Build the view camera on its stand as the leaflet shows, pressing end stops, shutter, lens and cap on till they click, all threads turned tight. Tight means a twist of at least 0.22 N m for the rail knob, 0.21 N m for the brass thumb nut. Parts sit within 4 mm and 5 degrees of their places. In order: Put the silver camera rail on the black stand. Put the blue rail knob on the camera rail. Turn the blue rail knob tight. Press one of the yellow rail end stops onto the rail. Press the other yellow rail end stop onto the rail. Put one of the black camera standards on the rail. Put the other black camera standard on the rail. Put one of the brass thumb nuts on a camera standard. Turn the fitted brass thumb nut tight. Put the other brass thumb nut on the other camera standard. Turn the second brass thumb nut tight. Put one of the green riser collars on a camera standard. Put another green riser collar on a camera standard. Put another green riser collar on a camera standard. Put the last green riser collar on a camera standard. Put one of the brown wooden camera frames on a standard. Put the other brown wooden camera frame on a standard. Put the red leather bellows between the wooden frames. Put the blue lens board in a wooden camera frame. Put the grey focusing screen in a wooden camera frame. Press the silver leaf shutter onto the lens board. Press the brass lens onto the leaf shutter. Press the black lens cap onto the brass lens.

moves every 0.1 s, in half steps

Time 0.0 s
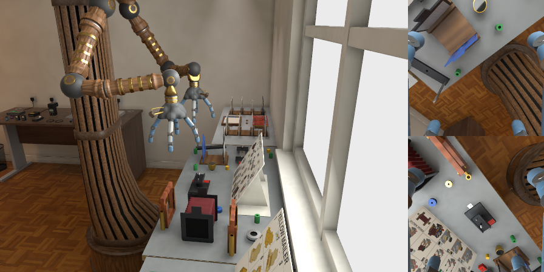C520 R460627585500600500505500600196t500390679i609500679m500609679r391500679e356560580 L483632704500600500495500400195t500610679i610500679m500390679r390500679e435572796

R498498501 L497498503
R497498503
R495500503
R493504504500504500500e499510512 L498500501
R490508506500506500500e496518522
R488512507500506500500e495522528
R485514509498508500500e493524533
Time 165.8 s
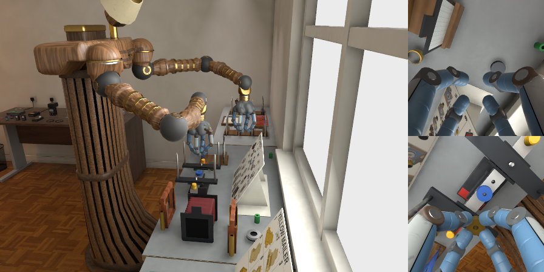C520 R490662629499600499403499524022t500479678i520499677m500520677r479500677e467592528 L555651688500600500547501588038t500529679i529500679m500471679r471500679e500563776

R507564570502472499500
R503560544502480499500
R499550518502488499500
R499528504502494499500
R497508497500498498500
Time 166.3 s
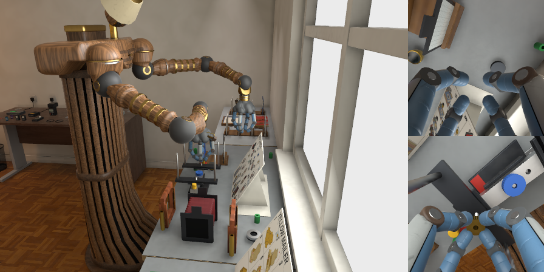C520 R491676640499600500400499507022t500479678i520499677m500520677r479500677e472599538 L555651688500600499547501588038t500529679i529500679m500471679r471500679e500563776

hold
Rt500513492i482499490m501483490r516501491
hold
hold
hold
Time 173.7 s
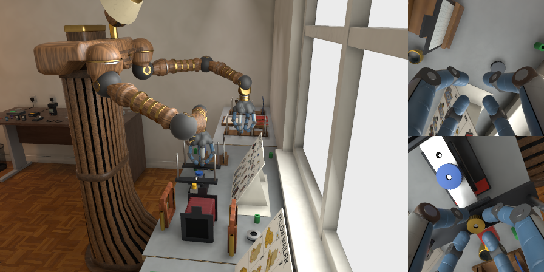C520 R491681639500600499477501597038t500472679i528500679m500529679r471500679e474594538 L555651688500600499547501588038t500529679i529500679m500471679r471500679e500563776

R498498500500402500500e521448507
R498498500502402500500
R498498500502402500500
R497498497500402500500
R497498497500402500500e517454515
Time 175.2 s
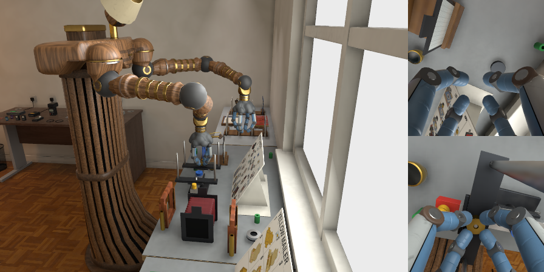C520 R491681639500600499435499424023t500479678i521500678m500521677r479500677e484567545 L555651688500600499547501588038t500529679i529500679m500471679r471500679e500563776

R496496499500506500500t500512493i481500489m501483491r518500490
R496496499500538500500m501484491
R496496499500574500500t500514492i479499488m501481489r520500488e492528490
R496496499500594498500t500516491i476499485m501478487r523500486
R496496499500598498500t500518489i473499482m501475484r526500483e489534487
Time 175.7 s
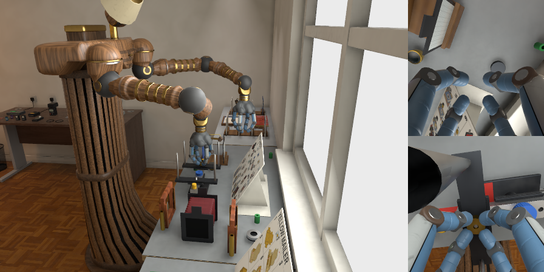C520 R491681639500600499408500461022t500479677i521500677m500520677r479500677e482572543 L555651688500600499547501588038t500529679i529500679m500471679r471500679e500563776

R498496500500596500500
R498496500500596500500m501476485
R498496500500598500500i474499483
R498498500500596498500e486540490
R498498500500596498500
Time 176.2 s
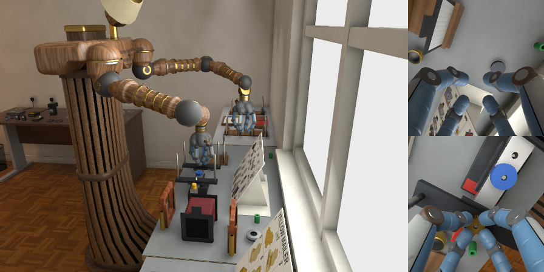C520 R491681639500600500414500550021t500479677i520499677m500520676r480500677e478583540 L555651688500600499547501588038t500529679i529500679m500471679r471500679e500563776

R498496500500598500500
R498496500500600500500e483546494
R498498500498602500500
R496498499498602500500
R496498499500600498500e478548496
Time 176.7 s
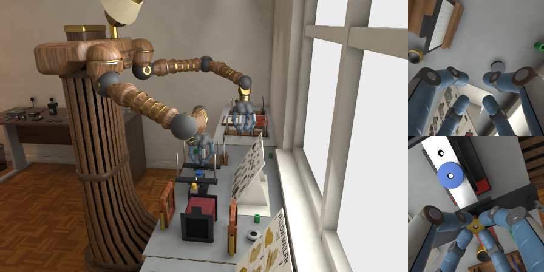C520 R491681639500600499492501600021t500479677i520499677m500520676r480500677e473597538 L555651688500600499547501588038t500529679i529500679m500471679r471500679e500563776

R496498499500600498500
R499498498500600500500
R499496498500600500500e476554504
R496498499500600500500
R496498499500602500500
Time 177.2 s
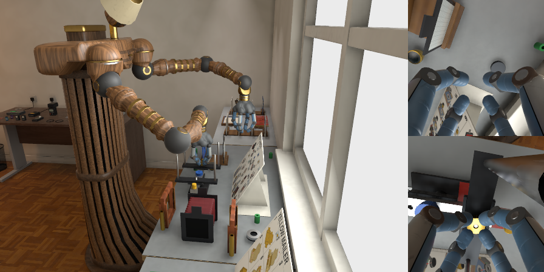C520 R491681639500600500577500564018t500480676i519499676m500518675r482500675e466612538 L555651688500600499547501588038t500529679i529500679m500471679r471500679e500563776

R496500499500602500500t500515491i477501486m500480487r521500487e472556513
R496504499498600500500
R496504499500600500500i478501486m499480487r521500487
R496504499500600500500e463562522
R496504499500600500500t500510494i477501485m500479486r522500486
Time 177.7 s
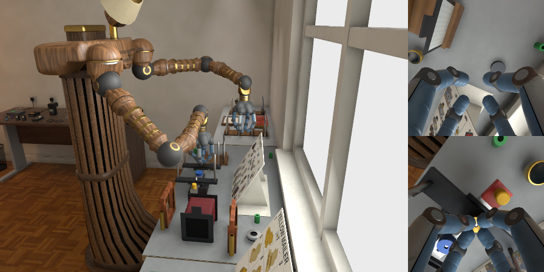C520 R491680639499600500596500473011t500486674i517499675m500516675r483500675e457628543 L555651688500600499547501588038t500529679i529500679m500471679r471500679e500563776

R496504499500600498500e461560529
R496504499499600498500
R496504499498592500500t500508495i480501487m500482488r519500488e476538523
R496504499500576500500t500500499i492501495m500494496r507500496e503494497
R496504499500550500500t500489504i507501502m500507502r493500502e517474484
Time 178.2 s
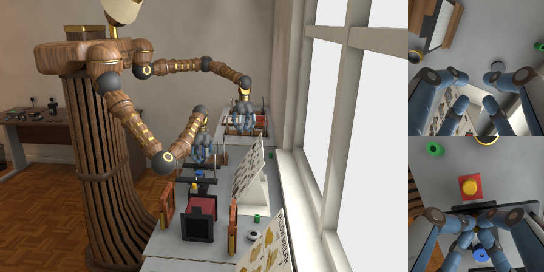C520 R491680639499600500540500408011t500485674i517499675m500516675r483500675e450638548 L555651688500600499547501588038t500529679i529500679m500471679r471500679e500563776

Rt500486505i512501504m500513504r488500504
Rt500484506i514502504m500515505r486500504
R496504501500500498500t500486505i511501503m500509503r490500503
Rt500497501i504500501m500503501r497500501
Rt500501500i499500500
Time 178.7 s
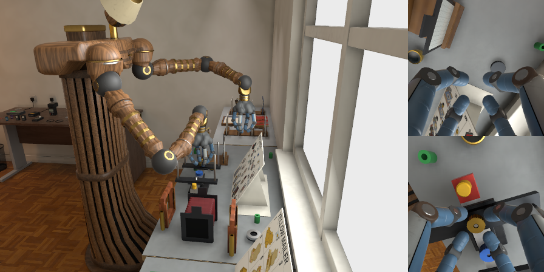C520 R491681639500600500531500405042t500468680i530500679m500529679r470500679e451637547 L555651688500600499547501588038t500529679i529500679m500471679r471500679e500563776

Rt500503499i498500500e511490499
R498500501e516482494
R497498503500476500500e526466486
R498496501500434500500
R500496500500406500500e538438475
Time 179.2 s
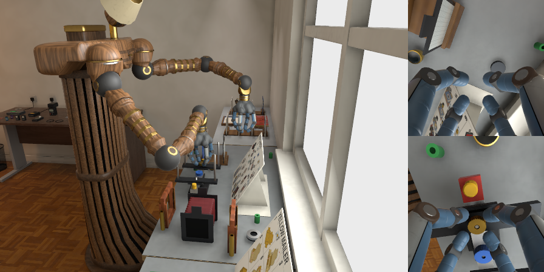C520 R491681640500600500552500415039t500471679i529500679m500529679r471500679e456630544 L555651688500600499547501588038t500529679i529500679m500471679r471500679e500563776

R499498498500396500500
R499498498502396500500e537434478
R498498500501398502500
R498496500500398502500
R499498498500398500500e530438489
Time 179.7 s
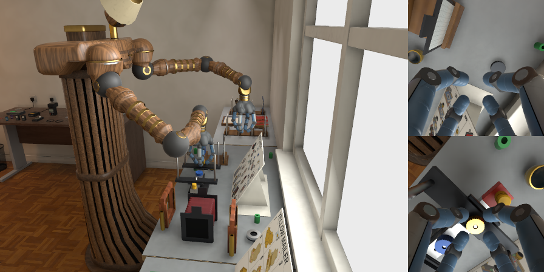C520 R491681640500600499600500497039t500471679i529500679m500529679r471500679e466613539 L555651688500600500547501588038t500529679i529500679m500471679r471500679e500563776

R497498497502398500500
R496498499500396500500e526440494
R498498500500398500500
R498498500500402502500
R499498498500402502500e522448502
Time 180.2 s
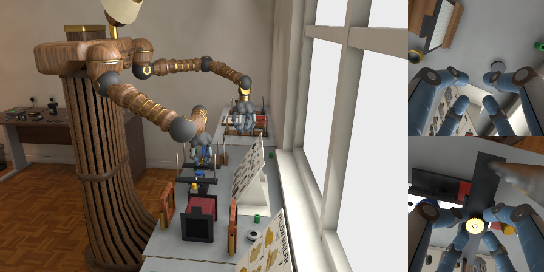C520 R491681640500600500559500581039t500471679i529500679m500529679r471500679e473597538 L555651688500600499547501588038t500529679i529500679m500471679r471500679e500563776

R499498498500402500500
R498498500500402500500e519450505
R498498500500402500500
R498498500500402500500
R496500499500402500500e516454508
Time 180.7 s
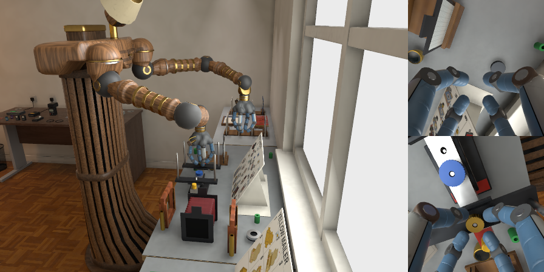C520 R491681640500600500469501595039t500471679i529500679m500529679r471500679e478584540 L555651688500600499547501588038t500529679i529500679m500471679r471500679e500563776

R499498498500402500500
R499498498500404502500
R498498500500404502500
R496498499500402500500e513458514
R498498500502402500500
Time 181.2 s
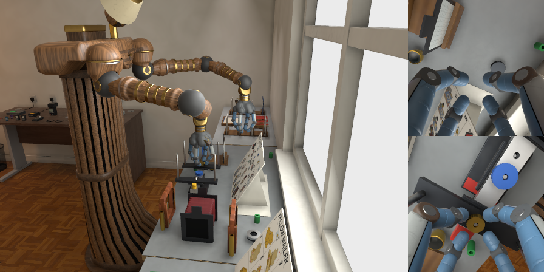C520 R491681640500600499405500531039t500471679i529500679m500529679r471500679e482572544 L555651688500600500547501588038t500529679i529500679m500471679r471500679e500563776

R498500500500402500500
R498500500500402500500e511466515
R499498498500402500500
R499500498502404500500t500501500i498500500m500499500r501500500
R496500499502414500500t500506500i493500500m500493500r507500500e507470514
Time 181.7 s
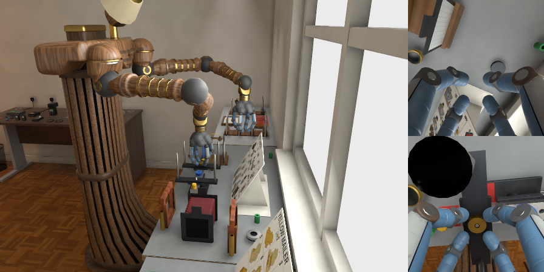C520 R491681640500600500419500442039t500471679i528500679m500529679r471500679e485562548 L555651688500600499547501588038t500529679i529500679m500471679r471500679e500563776

R497500497500428500500t500512500i488500500m500488500r512500500
R498498500500456500500t500509500i495500500m500491500r509500500
R498498500500484500500t500503497i491500494m500493495r507500495
Rt500509492i480499486m500482487r516500488
Rt500513490i474499483m500477484r521501485
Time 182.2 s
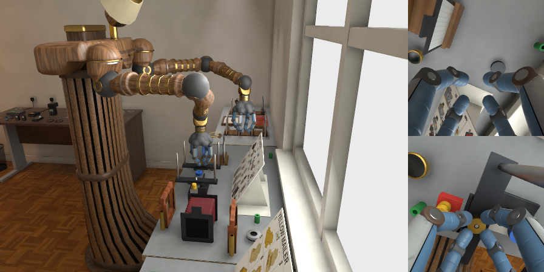C520 R491681639500600499444499417023t500479677i522500678m500522678r480500677e486558550 L555651688500600499547501588038t500529679i529500679m500471679r471500679e500563776

Rt500511493i478500487m501481488r517501489
R498494501500530498500t500513492i475500485m501478486r520501487
R498494501500570498500t500511494i478500487m501481489r517501490
R498494500500592500500t500513492i475499484m501477485r520500487e492532483
R498494500502598500500t500515491i472500482m501475484r523500486
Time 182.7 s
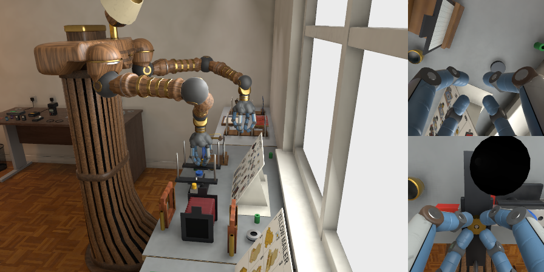C520 R491682639500600500415500448022t500480676i522500678m500521677r480500676e485563548 L555651688500600499547501588038t500529679i529500679m500471679r471500679e500563776

R496494499500600500500e490534483
R496494501500600500500i472500482
R496496501500598500500e491532487
R496494499500598500500
R496494501500598500500
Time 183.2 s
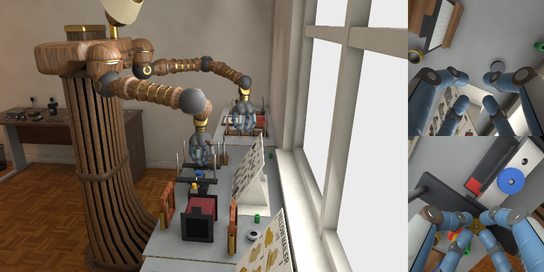C520 R491682639500600500408500539021t500480676i521500678m500520677r481499676e482573543 L555651688500600499547501588038t500529679i529500679m500471679r471500679e500563776

R496496501500598500500
R496494501500598500500e488538491
R496494501500598500500
R496494501500596500500
R496494501500596500500e484546492
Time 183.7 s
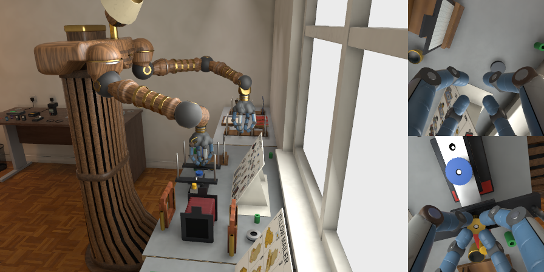C520 R491682639500600500476500597021t500479677i521500678m500520677r480499676e478585540 L555651688500600499547501588038t500529679i529500679m500471679r471500679e500563776

R496496501500598500500
R496496501500598500500e483544494
R496494501500598500500t500516490m503477485r523502486
R496494501500600500500
R496496501502602500500e476554498
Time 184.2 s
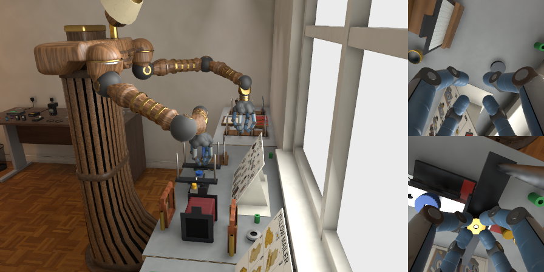C520 R491682639500600499564500577021t500480676i521500678m500520677r480499677e472598538 L555651688500600499547501588038t500529679i529500679m500471679r471500679e500563776

R495496503500602498500
R495494503500602498500
R495494503502604500500e472558505
R495496503502604500500
R497496503500602500500
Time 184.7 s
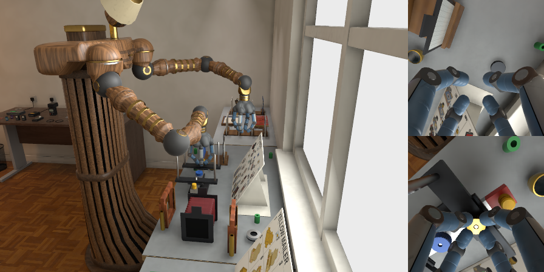C520 R491682639500600500599500489021t500480676i521500678m500520677r480499677e465614539 L555651688500600500547501588038t500529679i529500679m500471679r471500679e500563776

R497494503500602500500e469560517
R498496501500602498500i473498482r523501485
R498496501500600498500t500512493i478499486m503480488r519501489e468556519
R498494501500588500500t500505497i491500495m501492496r507500496e491520510
R498496501500568500500t500499500i500501500m499500500r499500500e499504504
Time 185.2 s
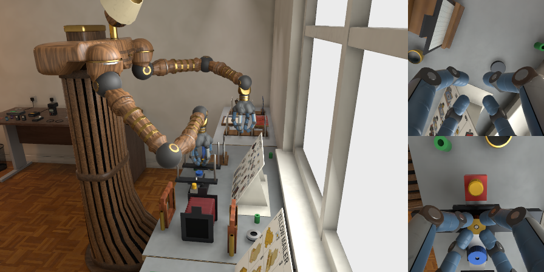C520 R491682639499600500551500414022t500480676i522500678m500521677r480500677e457628542 L555651688500600499547501588038t500529679i529500679m500471679r471500679e500563776

R498496501500540498500t500499500i501500500m499501500
R498496501t500498500i501500500m500501500r499500500
Rt500498500i502500499m500501499r499499499
Rt500498500r499499499
R498498500500494500500t500499500
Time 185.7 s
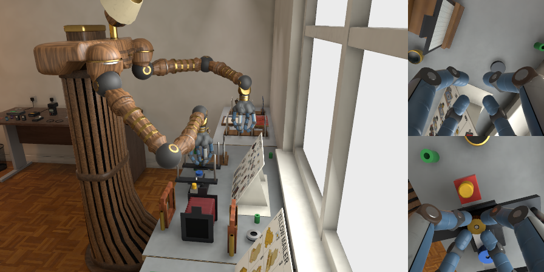C520 R491681640500600500535500406028t500477676i524500677m500524677r477499677e456629543 L555651688500600499547501588038t500529679i529500679m500471679r471500679e500563776

R498498500500460500500e519472490
R498498500500420500500
R499496498500400500500e537434483
R496496499500396500500
R496498499500396500500e534436488
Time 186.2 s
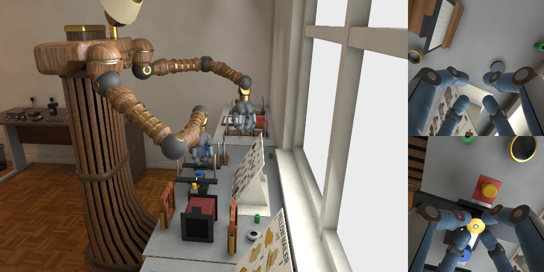C520 R491681640500600500587500451028t500477676i524500677m499524677r476499677e464616539 L555651688500600499547501588038t500529679i529500679m500471679r471500679e500563776

R498498500500398500500
R499498498500400502500e529440493
R499498498500400502500t500499501i502500501m500501501r498501501
R498498500502400500500
R498498500502402500500m500501500e522448502
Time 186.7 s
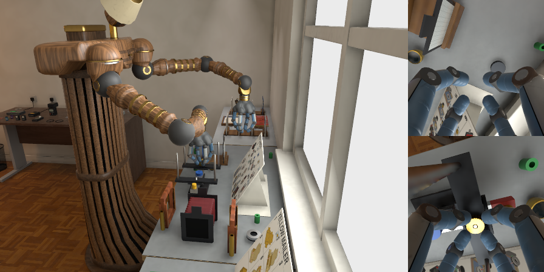C520 R491681640500600500589500545030t500476677i526500678m499525678r475500677e471600538 L555651688500600499547501588038t500529679i529500679m500471679r471500679e500563776

R499498498500402500500t500498501i502500501m501502501r498500501
R499498498500402500500t500497501i502500501m501503501r497500501
R498498500500402500500t500497501e521450507
R498498500500402500500t500497501i502500500r498500501
R496498499500402502500
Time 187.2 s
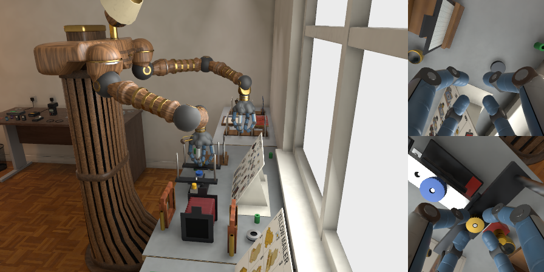C520 R491681640500600500516500599036t500472678i528500679m500528678r472500678e477586539 L555651688500600499547501588038t500529679i529500679m500471679r471500679e500563776

R496498499500402500500m500501500e516454510
R498498500500402500500
R499498498500402500500
R498498500500402500500e514460512
R498498500500402500500
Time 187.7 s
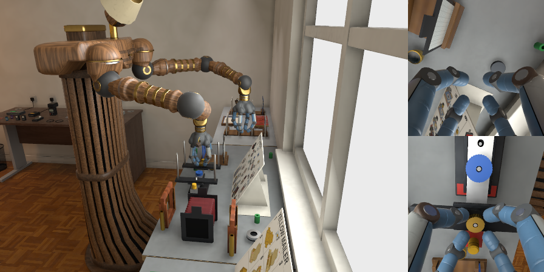C520 R491681640500600500430500571038t500471679i529500679m500528678r472500679e482574543 L555651688500600499547501588038t500529679i529500679m500471679r471500679e500563776

R498498500500402500500e513460516
R499498498500400500500
R499498498500400500500
R497500497500402500500e509468515
R496500499500402500500
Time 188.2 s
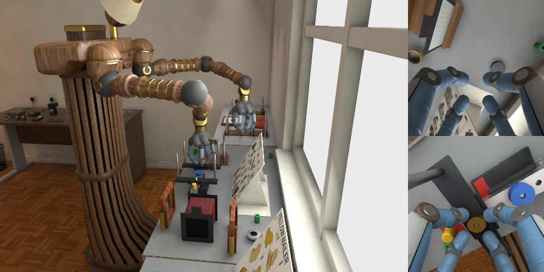C520 R491681639500600500401500484038t500471679i529500679m500529679r472500679e485563547 L555651688500600499547501588038t500529679i529500679m500471679r471500679e500563776

R498500500500404500500
R498500500500408500500t500501500i499500500m500499500r502500500e508468517
R496500499500418500500t500507500i493500500m500494500r507500500
R499498498500432500500t500512500i489500500m500489500r512500500
R499498498500458500500t500508500i491500500m500491500r508500500
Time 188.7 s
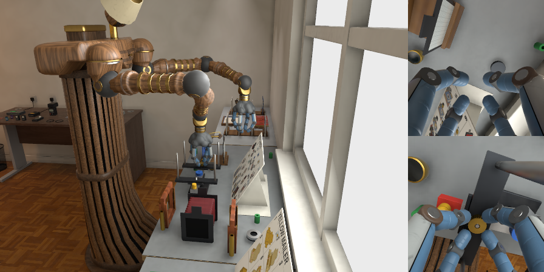C520 R491681640500600499444500417027t500478679i525501679m500524679r477500679e487556552 L555651688500600499547501588038t500529679i529500679m500471679r471500679e500563776

R498498500502484500500t500502497i494499496m500494496r506500496
Rt500509492i483499488m501483488r517501488
Rt500517487i472499480m501472480r527501480
R498498500500504500500i472499481
R498496500500534500500t500515491r525501483
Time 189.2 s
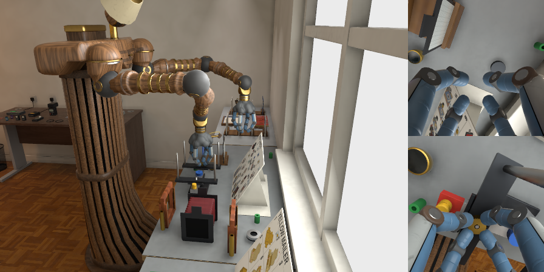C520 R491682639500600500450500414022t500481676i522501677m499522677r481499677e487556551 L555651688500600499547501588038t500529679i529500679m500471679r471500679e500563776

R498496500500574500500i473499483r524501484e496518491
R498496500500594500500
R498496500500598500500m502474483
R496496499500598500500
R496496499500598500500e491534485
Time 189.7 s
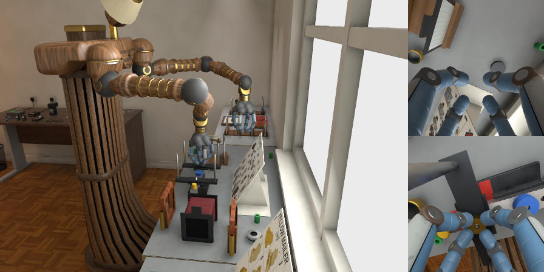C520 R491682640500600500402500479022t500480676i522500677m500521677r481499677e485564547 L555651688500600499547501588038t500529679i529500679m500471679r471500679e500563776

R496496499500598500500
R496496499500598500500
R496496499500598500500e490536489
R494496500500598500500
R494496500500598500500
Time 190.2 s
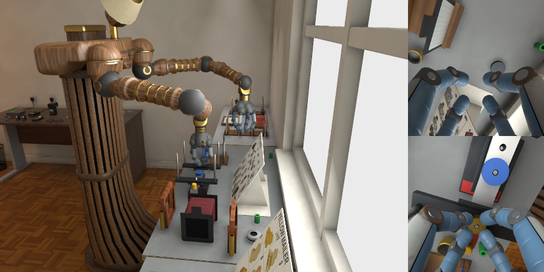C520 R491682639500600500426500567021t500480676i522500677m500521677r481499677e482574543 L555651688500600499547501588038t500529679i529500679m500471679r471500679e500563776

R494496500500598500500e487540486
R496496501500598500500m502476485r524503484
R494496500500598502500e486542490
R494498500501598502500
R496504499500598500500t500509495i481501488m499483490r520500488e484548492
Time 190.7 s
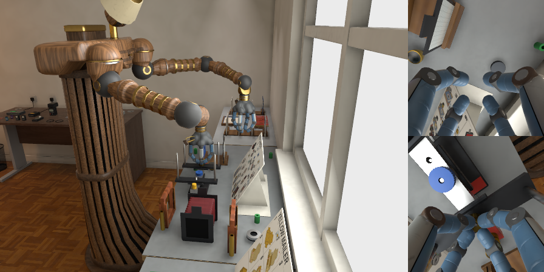C520 R491681640500600500510500599011t500485674i517500675m500515674r484500675e477585539 L555651688500600499547501588038t500529679i529500679m500471679r471500679e500563776

R496504499500598500500t500510494i480500487m500482488r521500487
R494504499500596500500i479500486m500481487r522500485e481552495
R494504499502596500500r522500485
R494504500502584500500t500506496i485500490m500487491r516500490e480546497
R494504500500566500500t500496501i499500498m500501499r501500498
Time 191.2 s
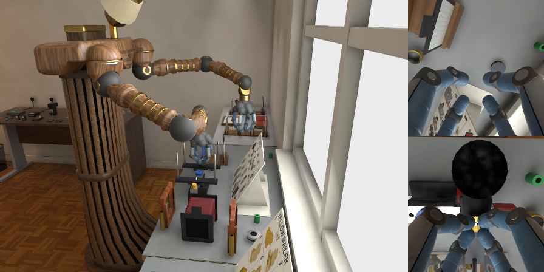C520 R491681639500600500584500554011t500485674i517500675m500515674r484500675e472598538 L555651688500600499547501588038t500529679i529500679m500471679r471500679e500563776

R494504500500538500500t500488504i510500503m500512504r490500503
R494504500502514500500t500486505i512500504m500514505r487500504
Rt500484507i512500505m500513505r486499505
Rt500494502i505500502m500505502r490499503
R498500500500494500500t500499501r497500501
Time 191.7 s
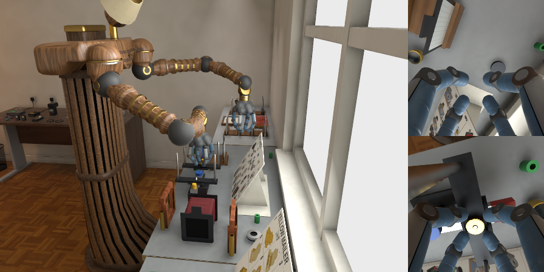C520 R491681640500600500592500539040t500469679i529500679m500529679r470500679e471601538 L555651688500600499547501588038t500529679i529500679m500471679r471500679e500563776

R498498500500464500500t500502499r501500500
R498498500500430500500e518458503
R498500500500412500500
R498498500500410500500t500502500i498500500m500498500r503500500
R496498499500424500500t500507500i492500500m500492500r508500500
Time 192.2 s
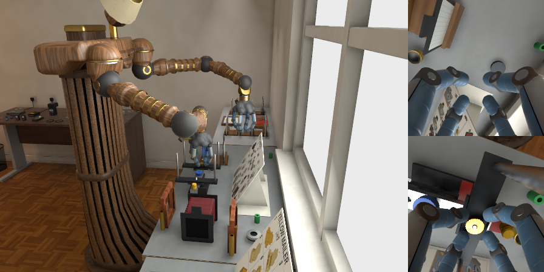C520 R491682640500600500553500585038t500471679i529500679m500529679r471500679e475592539 L555651688500600499547501588038t500529679i529500679m500471679r471500679e500563776

R499498498500442500500t500511500i488500500m500488500r513500500e513468505
R498498500500466500500t500505500i496500499m500496499r504500499
R498498500500488500500t500506496i490500494m500490494r511500493
Rt500514490i480500486m500480486r522500485
Rt500520487i473500482m500473482r530501480
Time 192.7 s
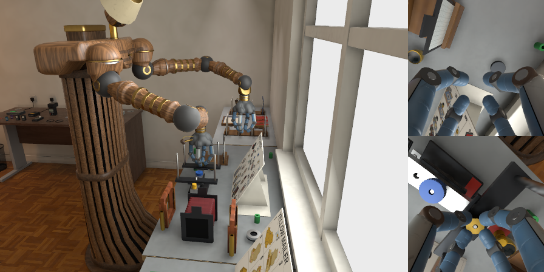C520 R491682639500600500526500596022t500478678i520500677m500520677r479499678e477587539 L555651688500600499547501588038t500529679i529500679m500471679r471500679e500563776

hold
Ri475499485m500476485r528501482
R498498500500514500500i476499485
R498498500500544500500
R498498500500568500500m499476485e487534495
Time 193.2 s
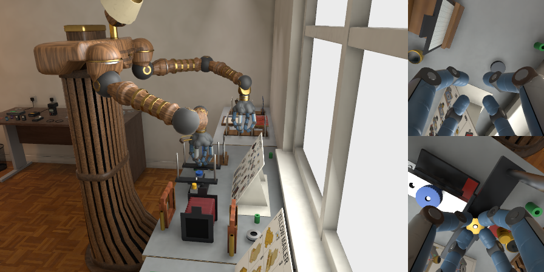C520 R491682639500600500547500588020t500479677i519499677m502519676r480501677e476590539 L555651688500600499547501588038t500529679i529500679m500471679r471500679e500563776

R496498499500576500500
R496498499500570498500i476502485m497476485r527498483
R496498501500558498500e488528499
R496498501500550500500i475503484m495476485r527495483
R496502501500548500500t500512493i480502488m497480488r521498487
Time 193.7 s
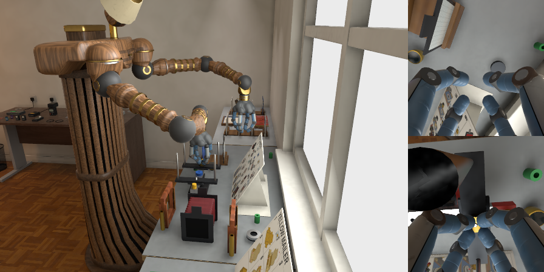C520 R491681640500600500587500548012t500485674i517498675m502516675r482502676e472598538 L555651688500600499547501588038t500529679i529500679m500471679r471500679e500563776

R496506499500546500500t500510494i479502487m498480487r523498486
R496506499500546500500t500511493i478502485m498479486r524498484e489526501
R496506501500548500500
R496506501500548500500t500512493i477503485m496478485
R496506501500542500500
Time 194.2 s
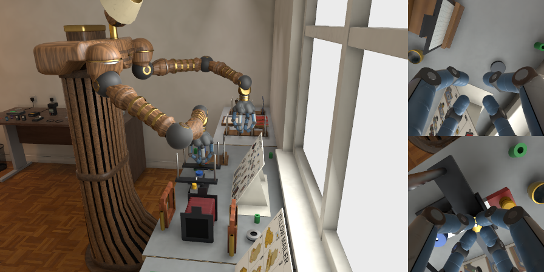C520 R491681639500600500600500509013t500485674i517495676m506516675r483506676e469605538 L555651688500600500547501588038t500529679i529500679m500471679r471500679e500563776

R496506501500530500500
R496506501500522500500
R496506501500518500500e498510501
R496506501500518500500
R496506501500518500500
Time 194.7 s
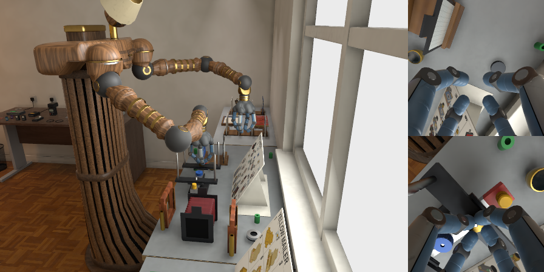C520 R491681639500600500600500490012t500485674i517493675m508516675r483508676e468608538 L555651688500600499547501588038t500529679i529500679m500471679r471500679e500564776

R496506501500522500500
R496506501500534500500
R496506501500544500500e486526505
R496506499500548500500
R496506499500548500500
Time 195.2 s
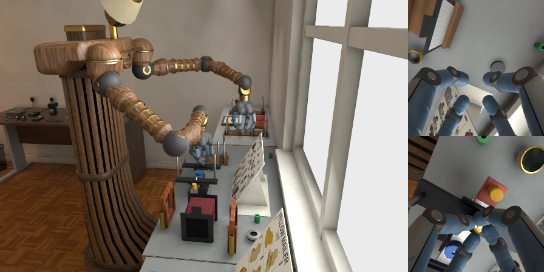C520 R491681640500600500590500457010t500486674i515492674m511515674r484513675e465614539 L555651688500600499547501588038t500529679i529500679m500471679r471500679e500563776

R496504499500548500500
R496504499498544500500e488524505
R496504499499532498500
R496504499499520498500
R497504497498518500500
